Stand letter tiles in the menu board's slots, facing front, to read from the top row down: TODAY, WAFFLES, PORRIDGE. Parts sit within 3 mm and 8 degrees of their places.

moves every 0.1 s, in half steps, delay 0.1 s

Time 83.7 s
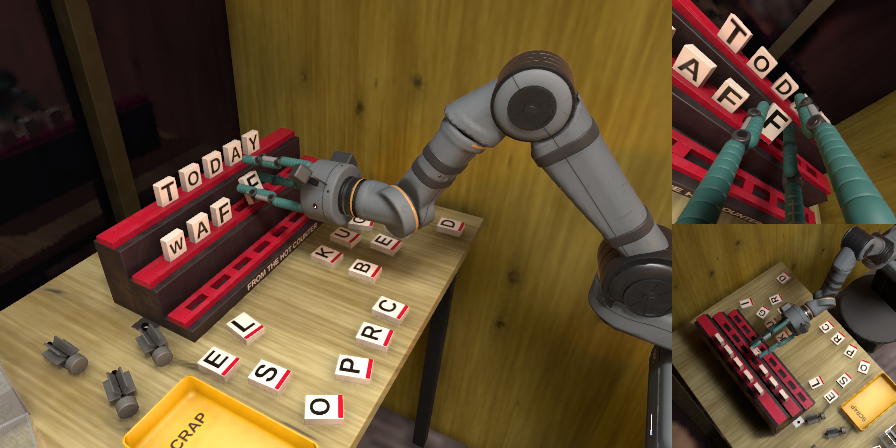C533 R462603452415506552495400504043e557551402

R487514501511496519500
R497508501508496510500
hold
R500500500500500500500
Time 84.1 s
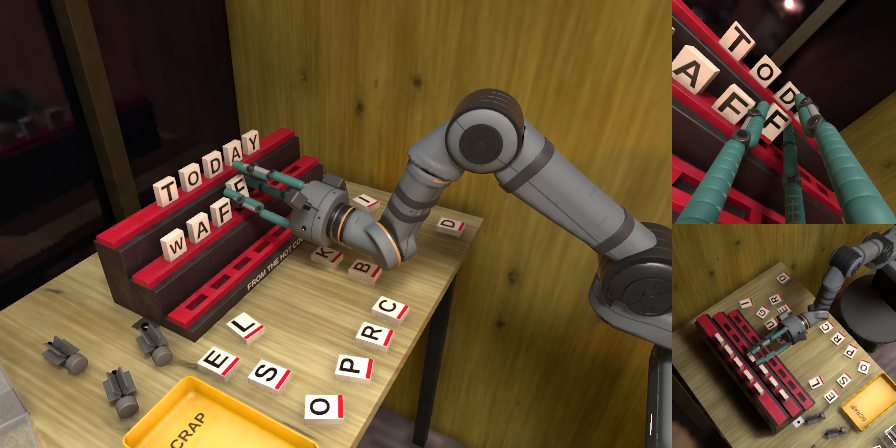C533 R458606452413489549510401495043e548563406

hold
R500500500
R502504501497500501500
R502510501494500501500
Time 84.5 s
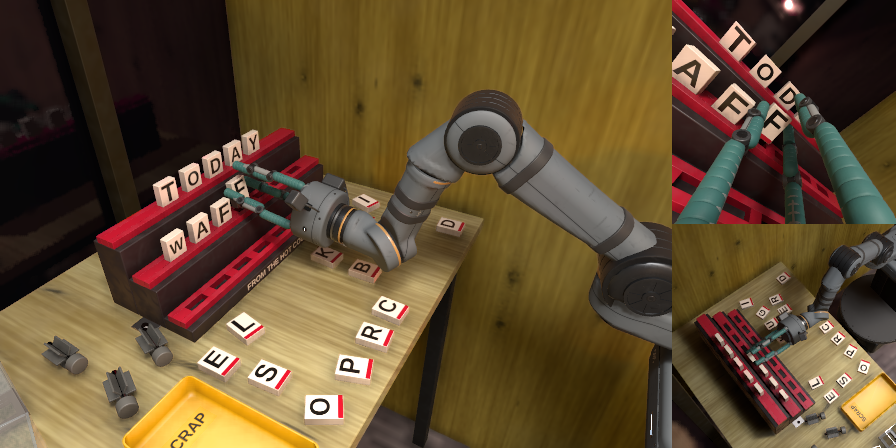C533 R458606452413489549510401495043e548563406

R500514500
R501516498
R507516497
R509516496
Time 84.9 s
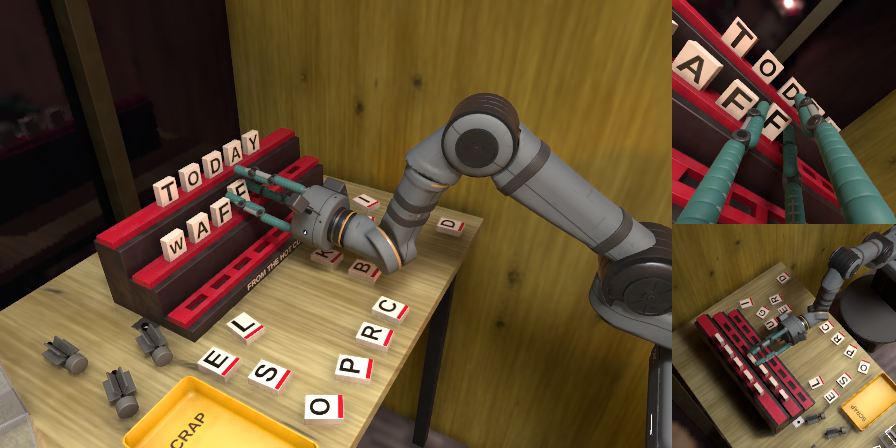C533 R458609452413490549510401497043e547564406

R507510497
hold
hold
R500504500498500499506
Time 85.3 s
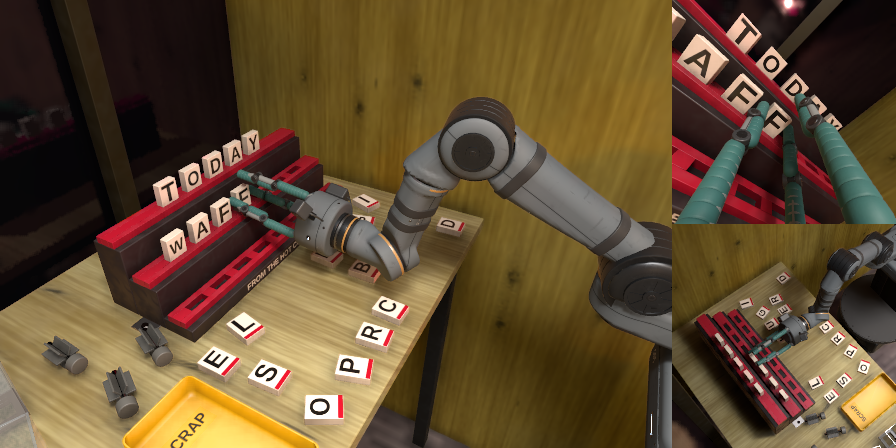C533 R459610452414489549511401497043e546566406

hold
hold
hold
R504498498499500497500
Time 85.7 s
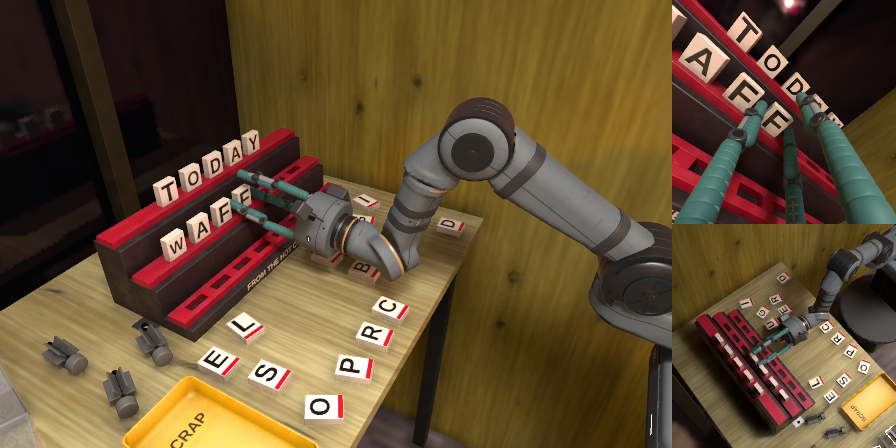C533 R459611452413489549511401497049e546566406

R515492491493500488500
R528482482487500480500
R532478476483492475500
R529480469480486473500
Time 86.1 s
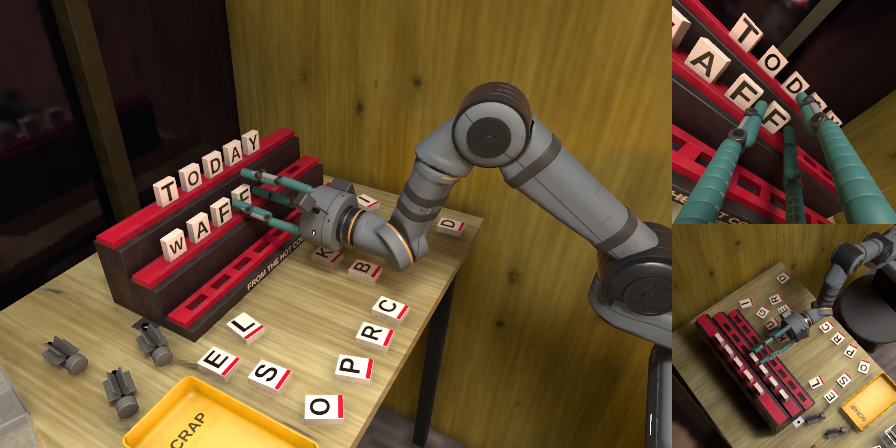C533 R461610450413496549505400501049e552557404

R525492454476484475500
R515502431475482477500
R506512423475480477500
R500520426474480478500
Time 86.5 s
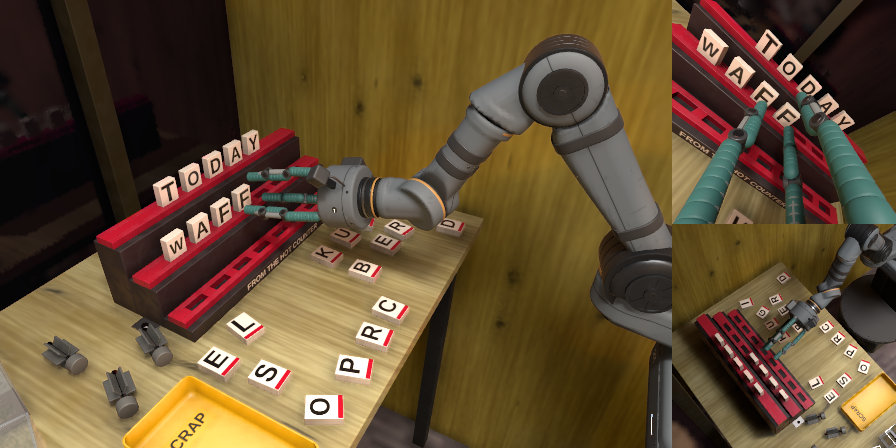C533 R467607439410523537483403519049e568543400

R496526429472482480500
R494530425471484479500
R495534423473488476500
R492538424474494474500
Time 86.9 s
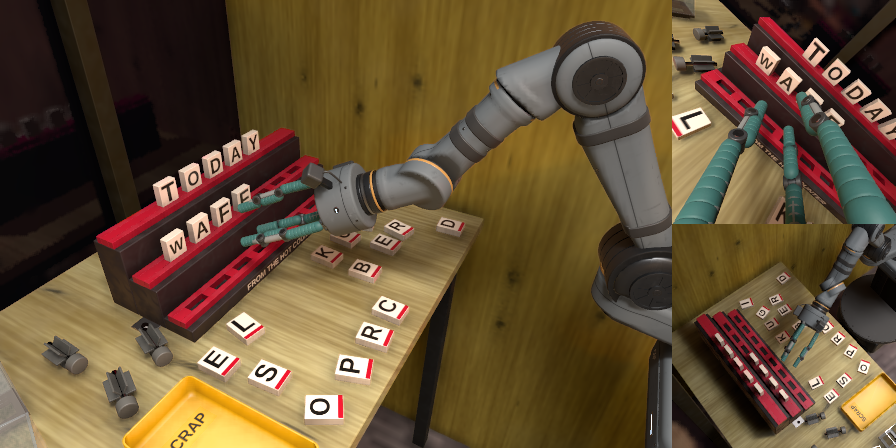C533 R467612422411543517465413534049e574540397

R490542427481504471500
R490542430487510468500
R492540438492514469500
R494536454498516470500e450504416
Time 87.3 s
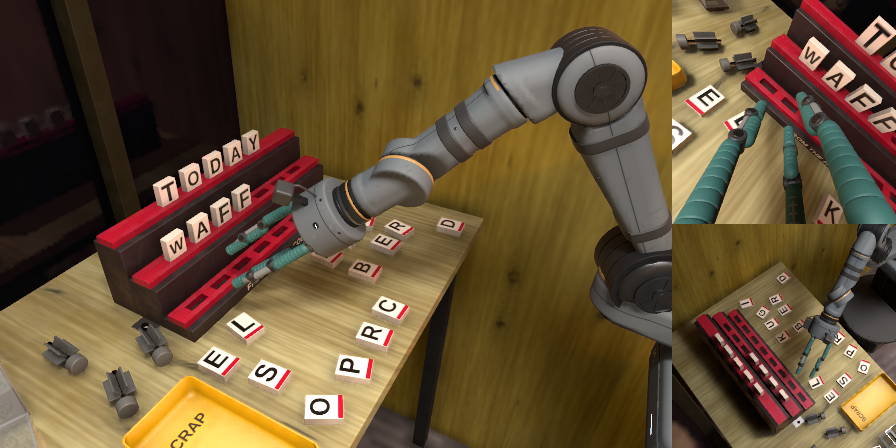C533 R465620408421561510450427546049e569541390

R495532466503518469500e451512421
R497528479506520468500
R496524488509520468500
R496520495510520469500
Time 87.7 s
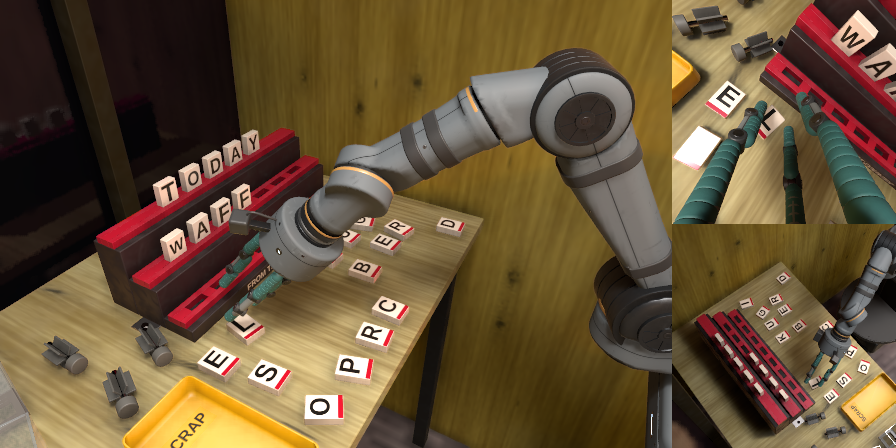C533 R463628397442579519439442554049e559543375

R497514498510516473500
R498510499507512478500
R500506500504508486500
R500502500
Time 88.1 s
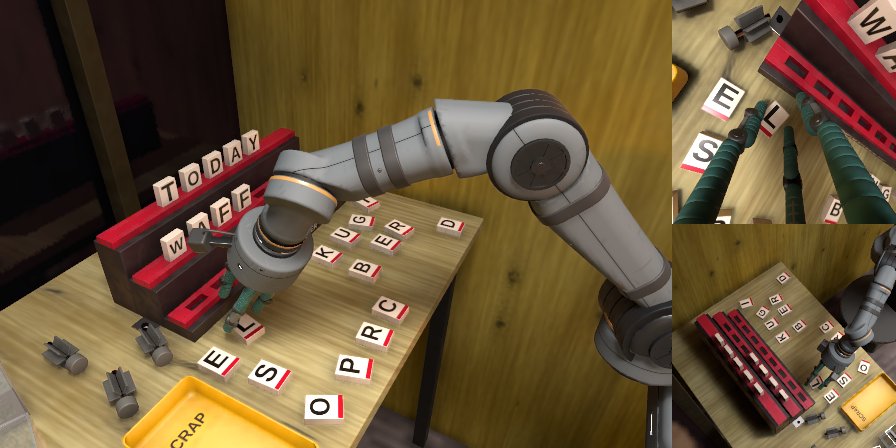C533 R463631396462588530434452559049e547552369

hold
hold
R500516500500500500504
R500528500
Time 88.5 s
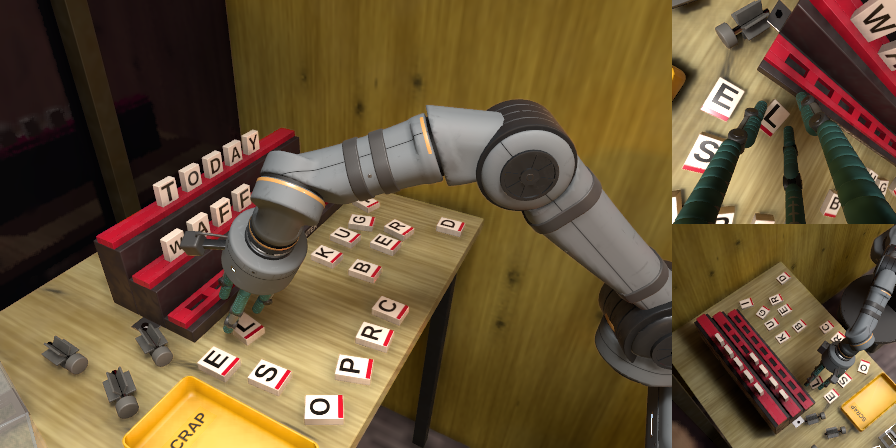C533 R463631396465588531434453559049e546553368

R502526501
R502516501
hold
hold
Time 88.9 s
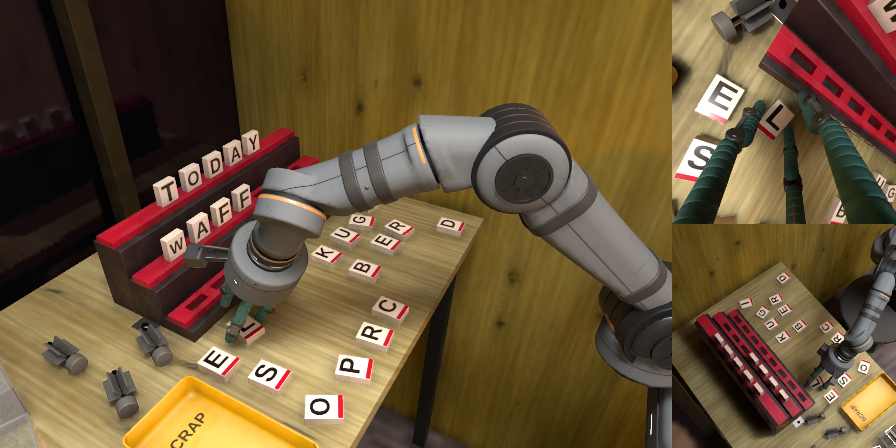C533 R463636397465588531434453559053e545554368

hold
R500500500500500500488
hold
hold
hold
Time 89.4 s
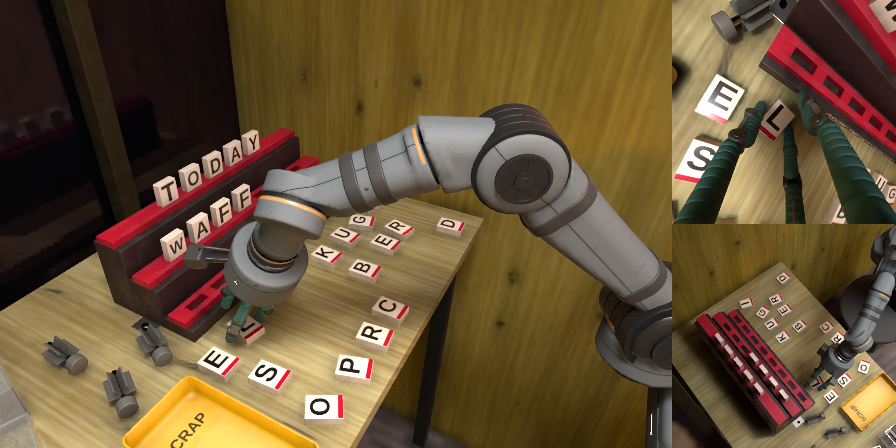C533 R463636397465588531434453559046e545554368

hold
hold
R500494500501498506500
R500482500502492515500
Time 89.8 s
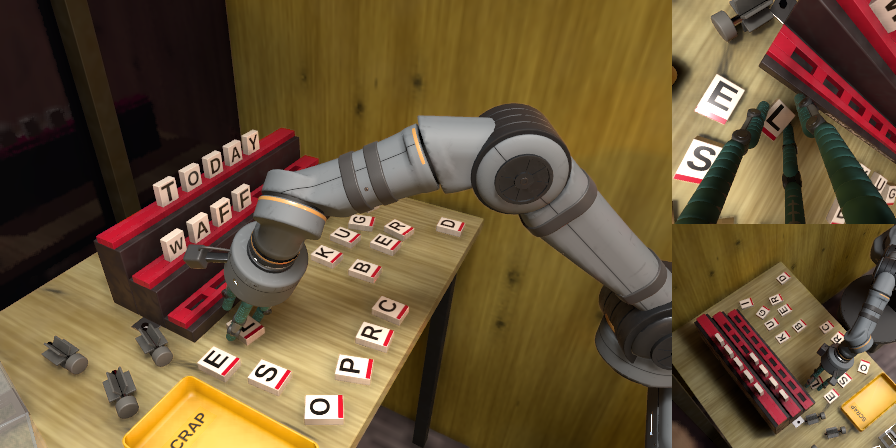C533 R463636397465588531434453559043e545554368

R503462502501486524500
R506442506502484530500
R506426516504482531500
R505416525504482531500
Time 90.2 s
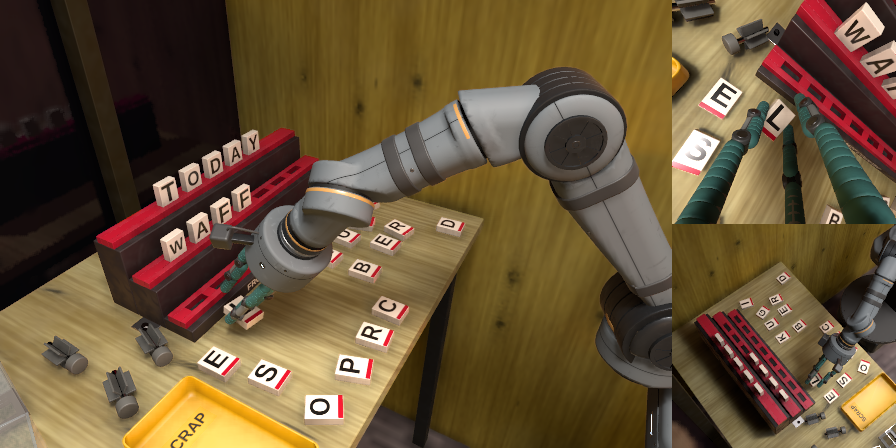C533 R463626398445579528439439551043e555545369

R505412544507482530500
R506414558509482530500
R506420568512484529500
R505426577515486529500
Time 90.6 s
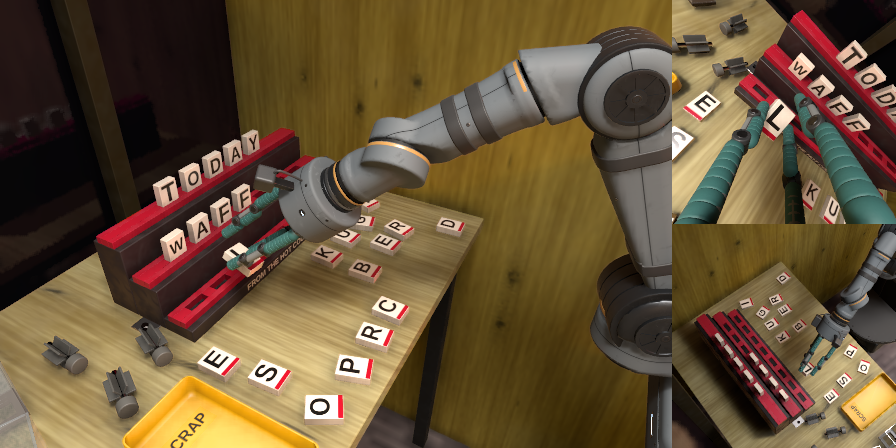C533 R465607408425561524450423539043e570537375

R504434586518490528500
R505446596518494528500
R505458600520498527500
R506472606522502526500
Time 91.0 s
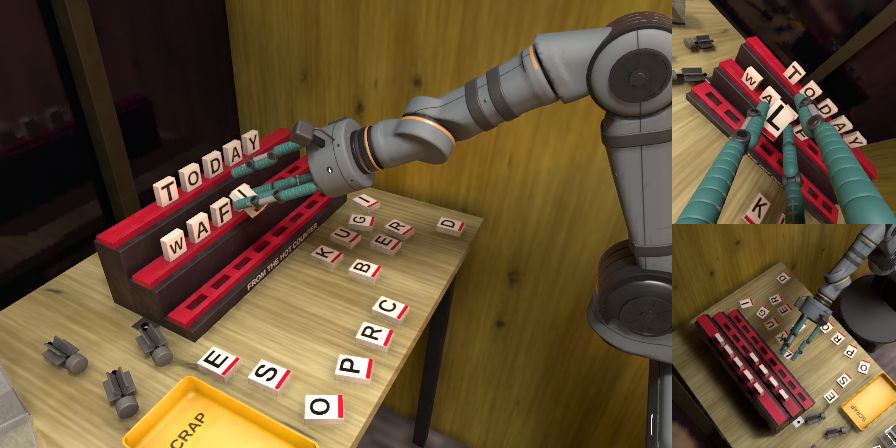C533 R466594428412541525465409524043e578535386

R502488608522504526500
R499506609520508527500
R496528602520512527500
R492550587520514527500
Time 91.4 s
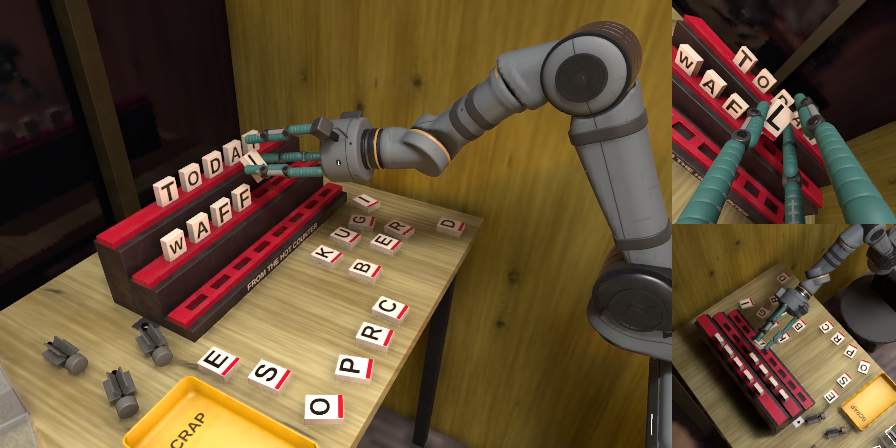C533 R467592449408521533482402512043e572540397

R490560565519514529500
R489562540518516531500
R491550518515516529500
R494532501512512522500
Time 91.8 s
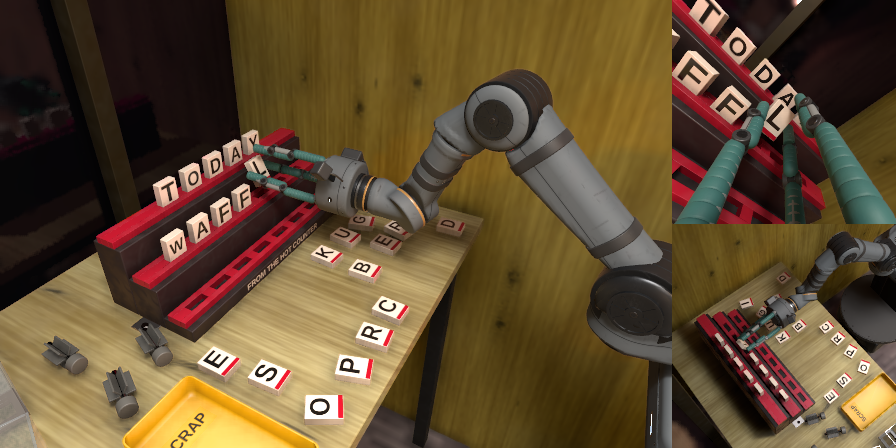C533 R465605465411493545506400497043e556557411

R497514498507508514500
hold
hold
hold
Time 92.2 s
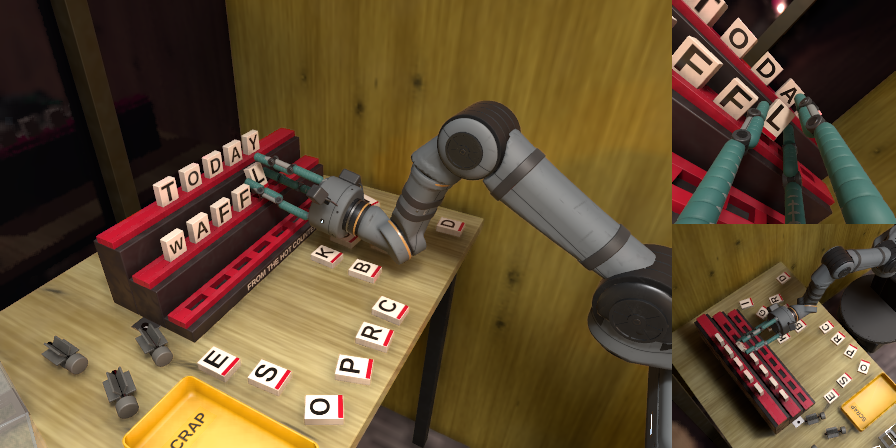C533 R465608465414483549515401491043e549568412

hold
R499508497
R501514498
R501516498501500503500
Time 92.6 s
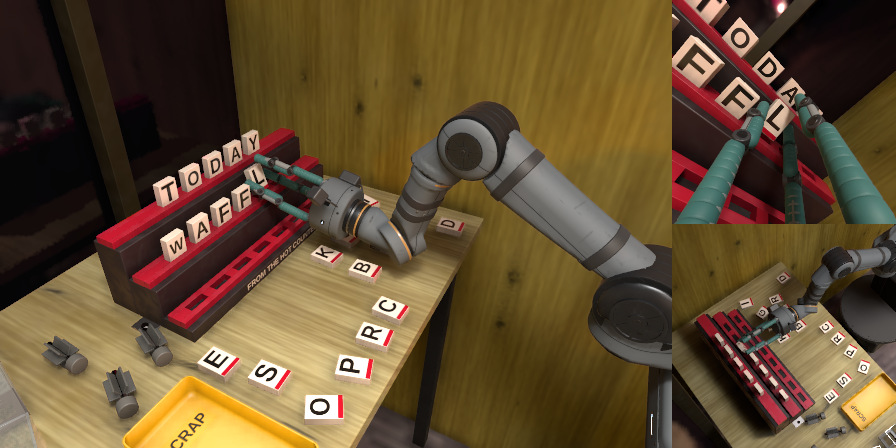C533 R465609465414483549515401492043e549569412

R501516498
R504512498
R508510495
R509512494
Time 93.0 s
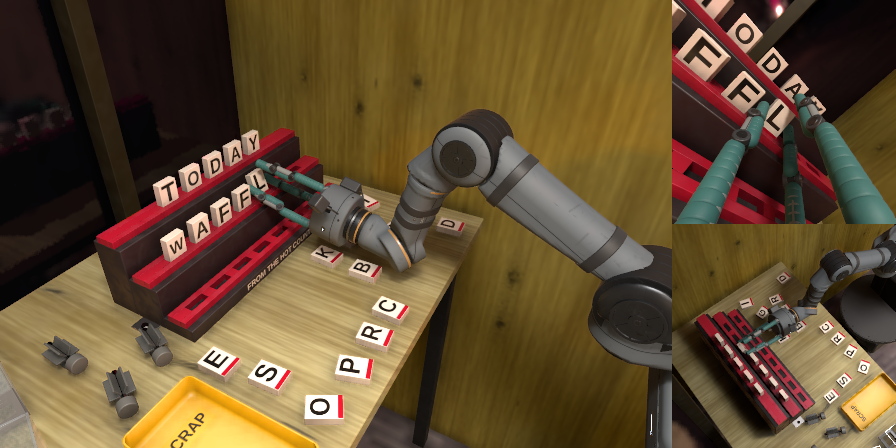C533 R465612464415481548516402491043e547572413

R508512495
hold
hold
hold
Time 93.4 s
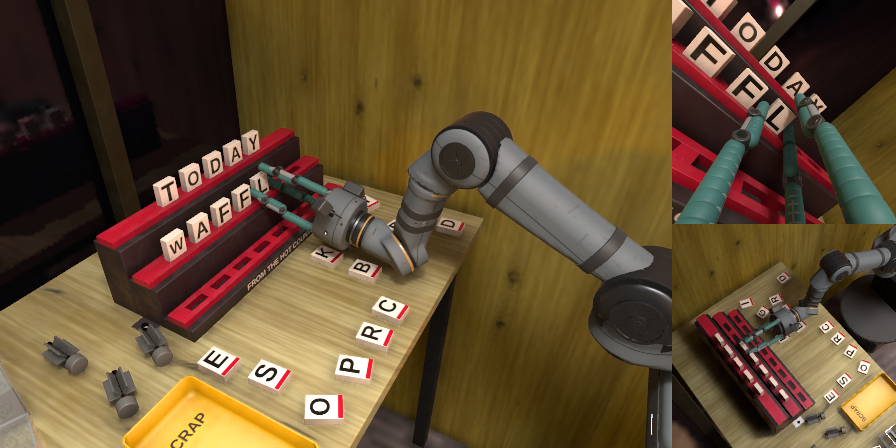C533 R466613464415481548516402491043e547573413

R503504499499500497506
hold
hold
R500500500
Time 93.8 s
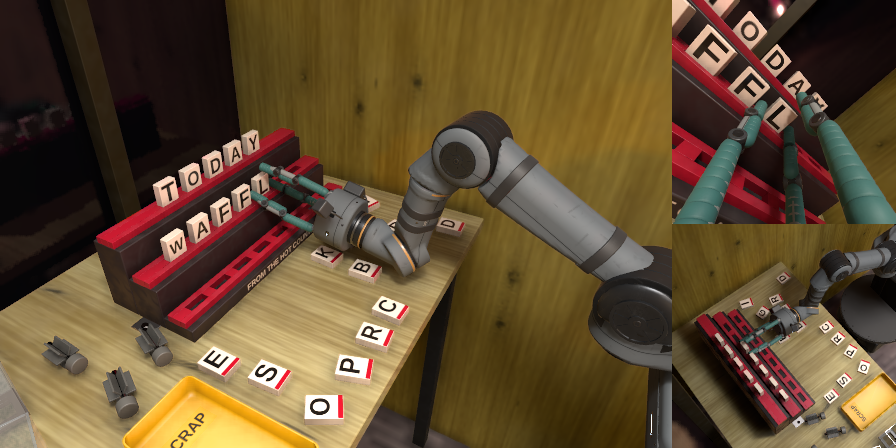C533 R467613463414482548515402491050e547572413

R501498498498500499500
R514492493493500488500
R529484485486500477500
R533478481484502473500
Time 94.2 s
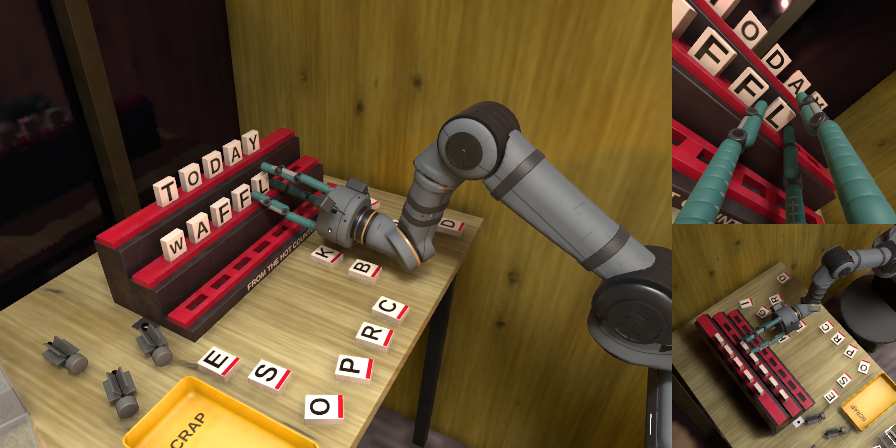C533 R469612462414489549509401495049e549568412

R531482482483506470500
R540488485482508469500
R555492485482508469500
R562502488482508469500
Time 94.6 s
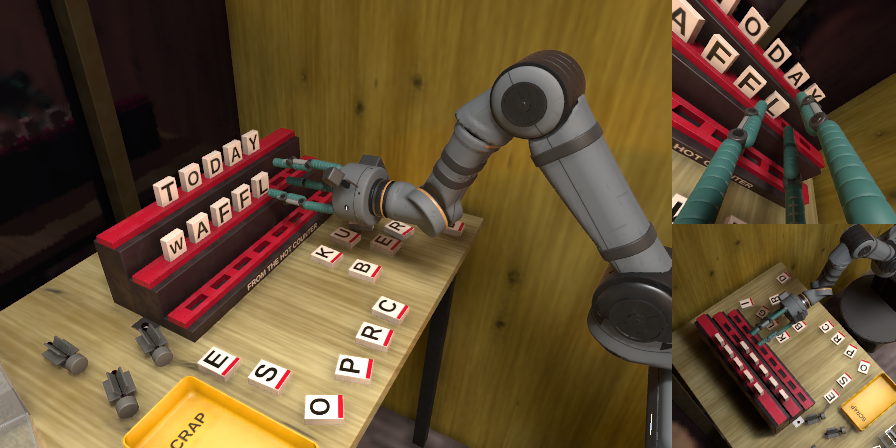C533 R478609459416515553488401508049e561549402

R561510489482508469500
R560516491484508469500
R562520492484508469500
R563522495483508468500
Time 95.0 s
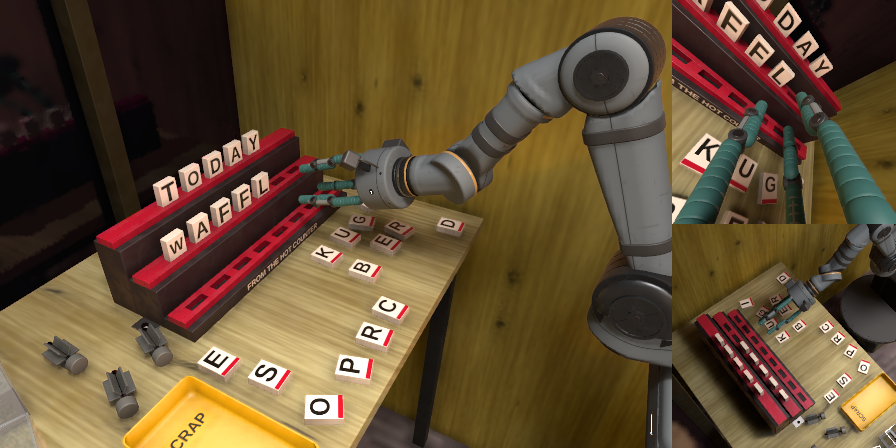C533 R491611456426540554466408521049e575538392

R563526495483506468500
R560530496482504469500
R560532496482504469500
R557536496480502468500
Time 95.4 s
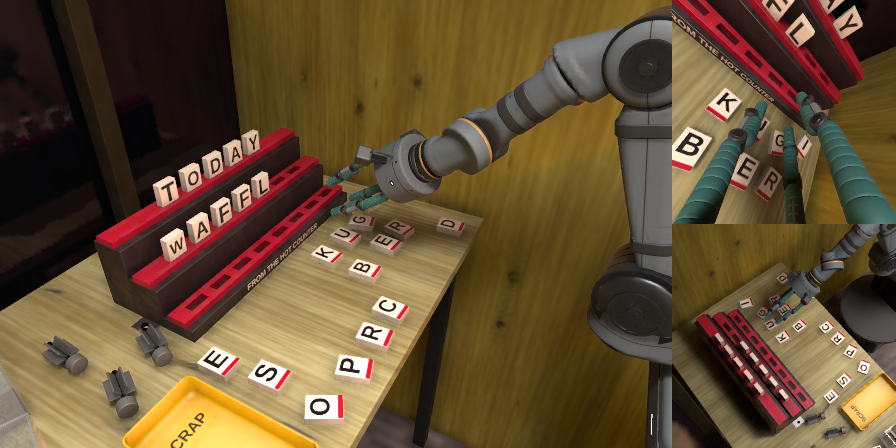C533 R505616454440563550447422534049e584534388

R555540495479500470500
R550542499478500472500e512502541
R543542499475498472500e505504551
R531540501474496474500
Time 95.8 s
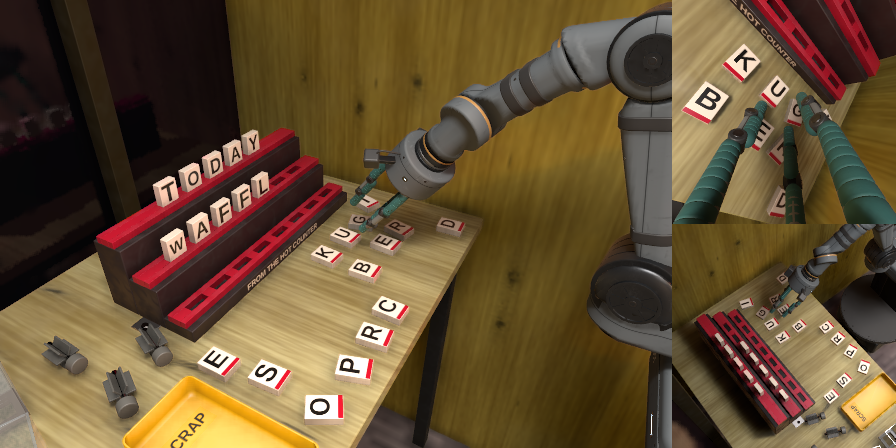C533 R517625454457581538432442545049e587534392

R515536498474496478500
R506526499476498482500
R501514498483498486500
hold
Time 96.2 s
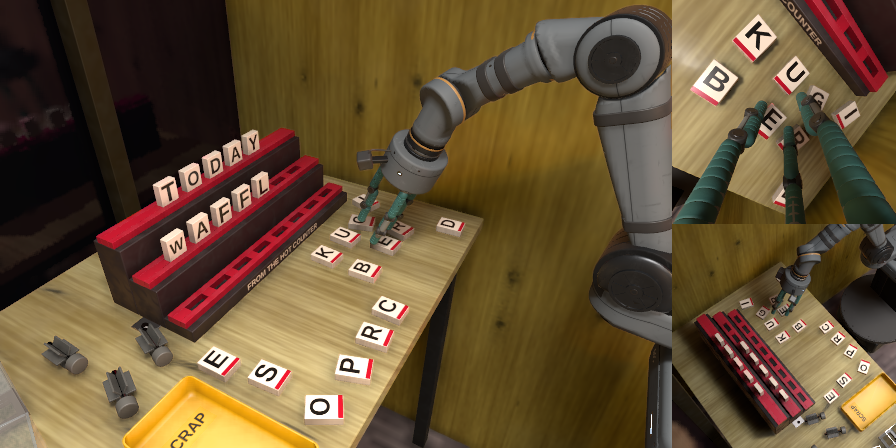C533 R520631454470593521423463552049e584537403

R500502500498500499500
hold
hold
R502514501500500500504
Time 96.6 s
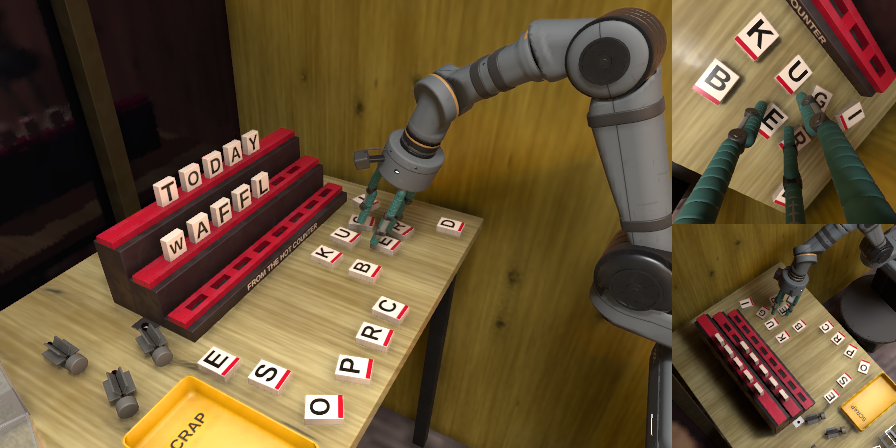C533 R520632454471594519422465552049e582538405

R502526501
R500524500
R500514500
R500508500
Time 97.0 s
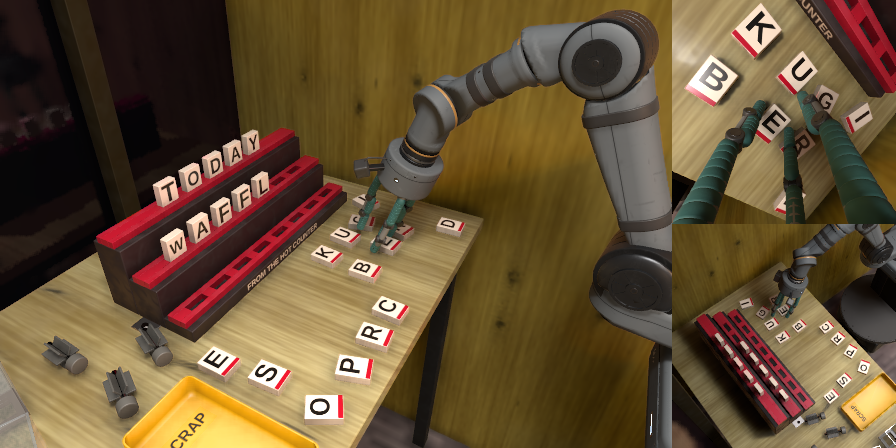C533 R520636454471594519422465552053e581538406

hold
R500500500
hold
R500500500500500500488
hold
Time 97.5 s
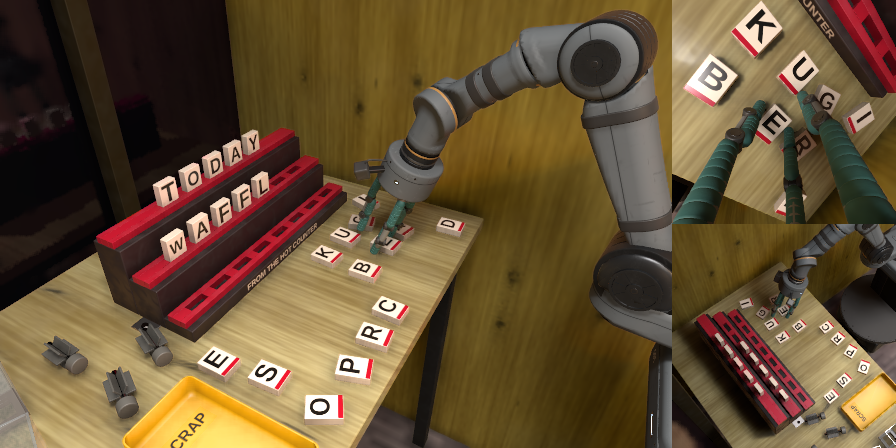C533 R520637454471594519422465552053e581539406

hold
hold
hold
hold
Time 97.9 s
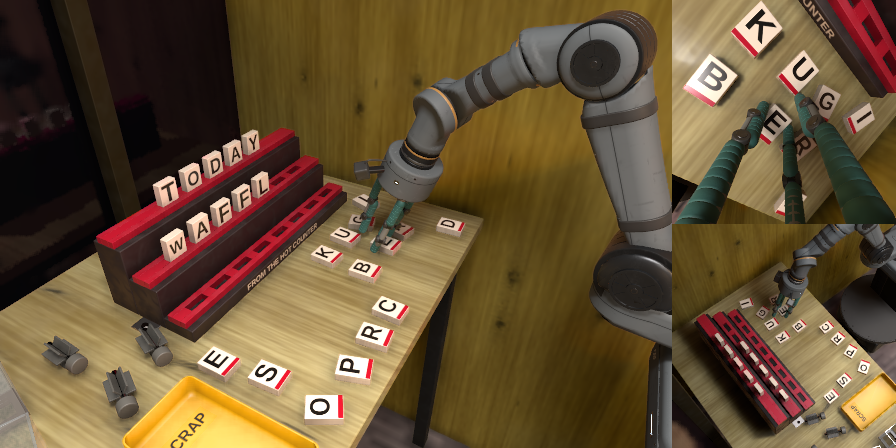C533 R520637454471594519422465552043e580539406

R500498500
R500488500507500507500
R497474501514502516500
R489458502519502522500
R477448509523502524500
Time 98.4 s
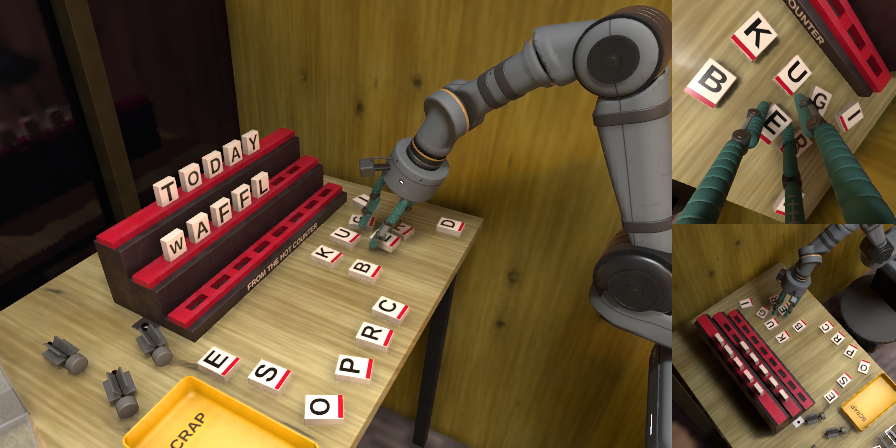C533 R520633454464590526426456550043e584537403

R464446515522502526500
R454450520522502526500
R449454524522502526500
R446456525522502528500
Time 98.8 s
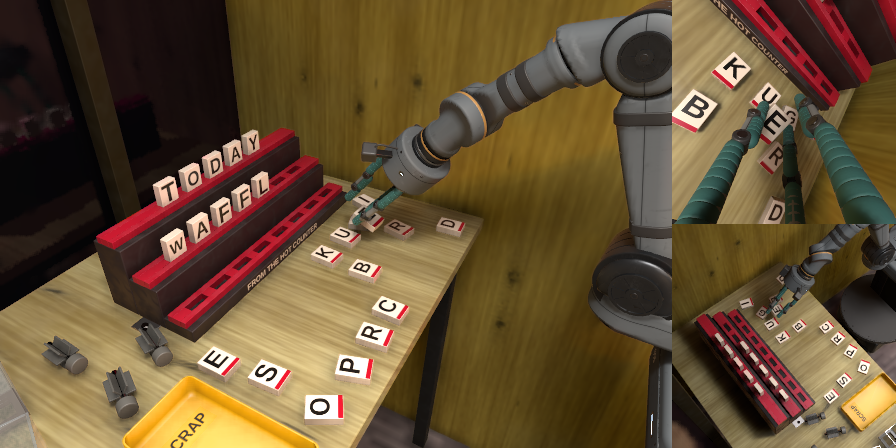C533 R511622458448575541437434541043e588534396

R446460525521500530500
R446462525519500529500
R445464527519500529500
R442466524518498531500
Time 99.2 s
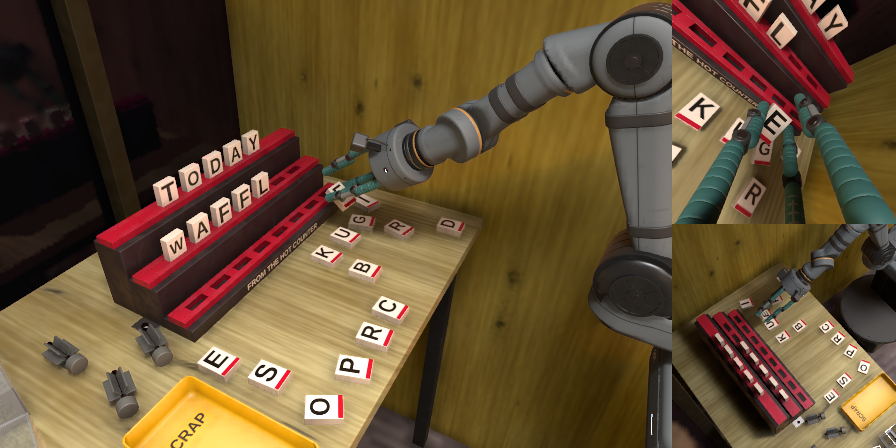C533 R499613464434555552454417530043e585535397

R441470529518496531500
R440472531518496531500
R440476528518494531500
R440480528518494531500
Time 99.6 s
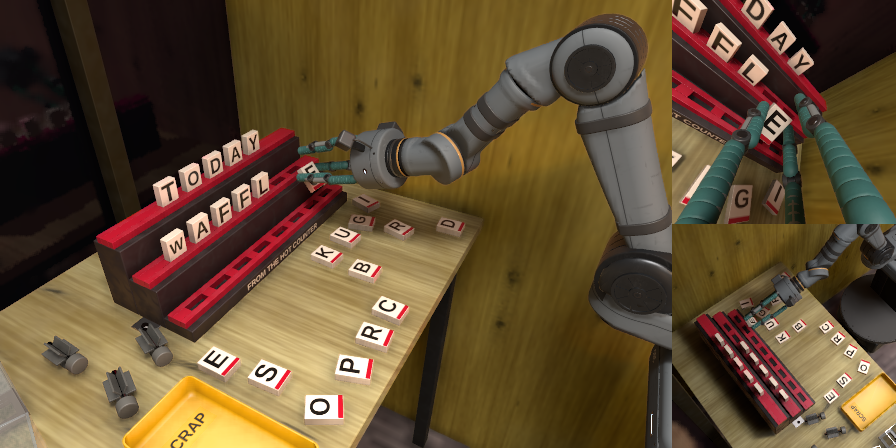C533 R488607469424534556471406519043e577539404

R444486528517494532500
R449494524518492531500
R461506520518490531500
R473512513517490530500
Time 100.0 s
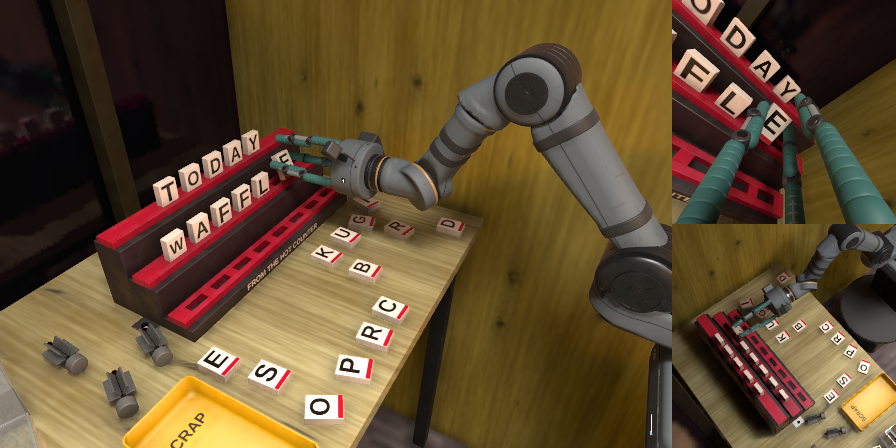C533 R474603476416505554496400503043e565550414

R485514509515492524500
R495510504513494518500
hold
hold
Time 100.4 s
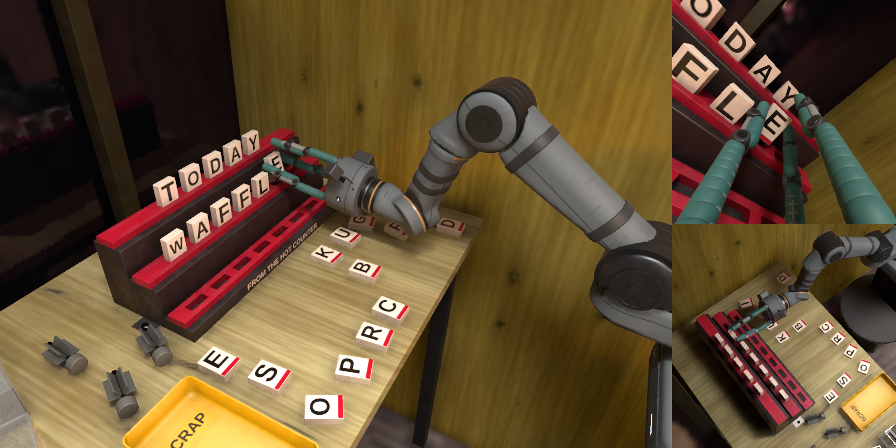C533 R472606477414486549512401493043e557564423

R501500498502500501500
hold
hold
hold
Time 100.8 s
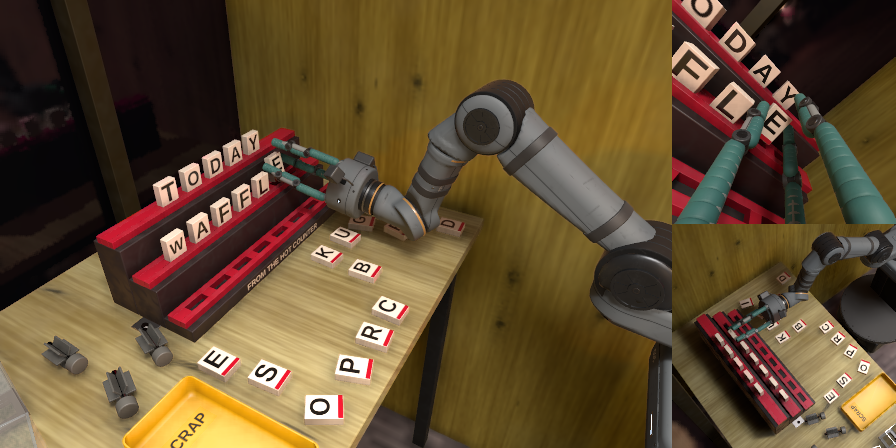C533 R472606477414485549513401492043e557565424

R498504499498500499500
R497510501
R500514500
R503516499499500502500
R507516497
